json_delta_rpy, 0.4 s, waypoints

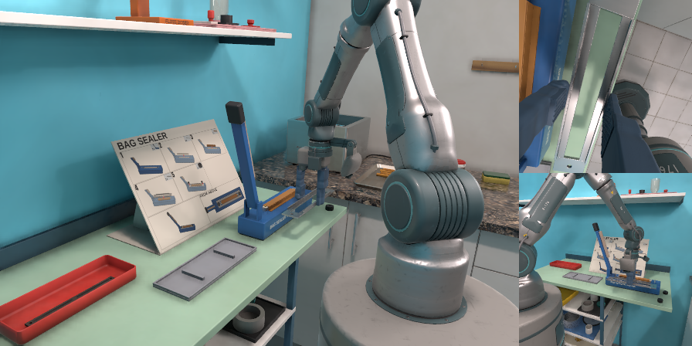R 503 107 86, -2 -4 -100, -52 -85 5, 47. Base. Camera -635 306 514, 96 -2 -30, -1 -100 4

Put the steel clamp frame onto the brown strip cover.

{"arm": {"position": {"x": 32.7, "y": 51.9, "z": 37.9}, "rotation": {"roll": 0.0, "pitch": 0.2, "yaw": 0.0}, "grip": 0.45}, "base": {"forward": -0.1, "left": 0.2, "turn_left": 0.0}}
